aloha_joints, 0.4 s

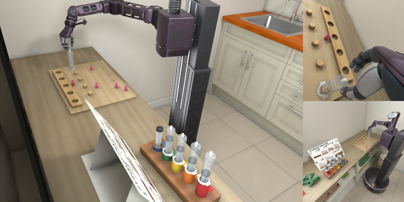R joints 95 48 -101 64 124 -58 -49, 601 -250 158, 0 1 -100, 58 82 0, 39, tips 13 14 104, 20 66 105, 5 65 105, -8 34 55, -18 33 50. Torso joints 631. Base. Camera 573 1254 765, -27 -78 -56, -96 29 6
[1.658, 0.844, -1.764, 1.110, 2.159, -1.013, -0.858, 0.48, 0.013, 0.014, 0.104, 0.020, 0.066, 0.105, 0.005, 0.065, 0.105, -0.008, 0.034, 0.055, -0.018, 0.033, 0.050, 0.631, 0.000, 0.000, 0.000]

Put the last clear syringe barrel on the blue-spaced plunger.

[1.576, 0.842, -1.747, 1.107, 2.149, -0.955, -0.891, 0.36, 0.013, 0.019, 0.104, 0.020, 0.060, 0.105, 0.005, 0.060, 0.105, -0.008, 0.034, 0.055, -0.017, 0.033, 0.050, 0.631, 0.000, 0.000, 0.000]
